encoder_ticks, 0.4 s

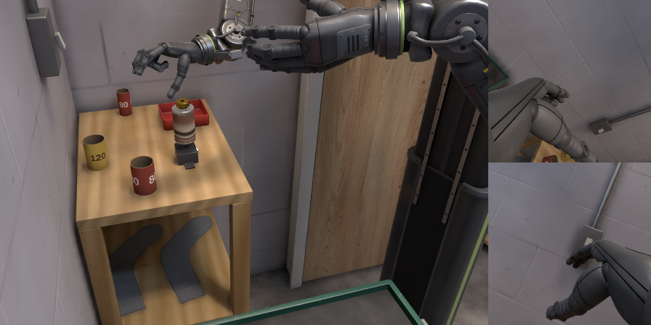R joints 62 77 -108 119 -51 -55 147, 507 -311 1118, 73 21 -65, 68 -24 69, 67, tips 13 -1 104, 20 77 106, 5 80 105, -8 34 56, -18 33 50. L joints 17 26 -13 135 48 -57 102, 478 57 1325, 17 -99 2, -95 -16 28, 81, tips 13 10 103, 18 -89 104, 3 -89 105, -11 -90 102, -24 -88 86. Torso joints 933. Base. Camera 811 509 1474, -45 -71 -54, -85 53 0
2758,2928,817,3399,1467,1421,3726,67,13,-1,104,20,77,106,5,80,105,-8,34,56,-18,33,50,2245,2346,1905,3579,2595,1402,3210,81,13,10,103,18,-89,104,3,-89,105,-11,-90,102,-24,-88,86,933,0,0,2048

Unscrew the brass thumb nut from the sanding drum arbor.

2810,2976,855,3516,1952,1333,3504,47,13,11,105,20,69,105,5,72,105,-8,33,55,-18,33,50,2245,2346,1904,3578,2595,1402,3210,81,13,10,103,18,-89,104,3,-89,105,-11,-90,102,-24,-88,86,933,0,0,2048
